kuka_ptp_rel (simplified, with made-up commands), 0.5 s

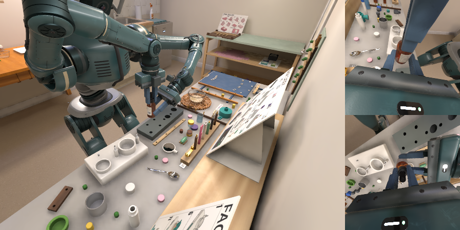R joints 131 11 -114 114 -56 65 101, 322 -1 223, 0 -2 -100, 24 97 -1, 22. L joints 90 50 -108 121 -39 31 106, 325 5 167, -21 -85 -47, -97 26 -3, 35. Torso joints 362. Base. Camera 738 -477 605, -44 68 -59, 82 57 4

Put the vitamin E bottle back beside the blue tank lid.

R: PTP_REL {A1 0.63, A2 -0.23, A3 -0.54, A4 0.15, A5 0.51, A6 -0.77, A7 3.84}
R: GRIP(0.4)
L: PTP_REL {A1 0.56, A2 -0.50, A3 -0.27, A4 -0.52, A5 0.36, A6 0.92, A7 0.99}
L: GRIP(52.3)
